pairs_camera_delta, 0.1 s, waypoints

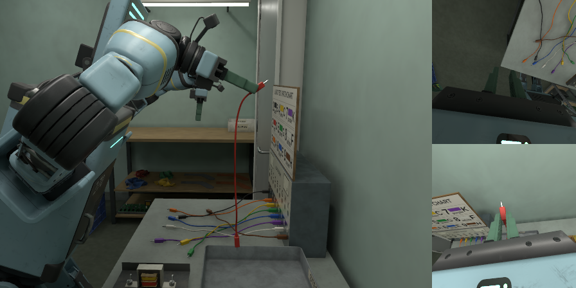R 75 -122 694, 90 40 15, 8 20 -98, 11. L -75 -112 1369, -12 98 19, 8 20 -98, 24. Base. Camera 508, 0 -98 -19

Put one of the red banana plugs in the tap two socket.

R: position x=+0 y=+0 z=-1 rotation rx=-0.3 ry=+0.2 rz=+0.1 grip=-11 | L: position x=+0 y=+0 z=-1 rotation rx=+0.0 ry=+0.2 rz=-0.7 | base forward=-7 left=+68 turn_left=+1.8
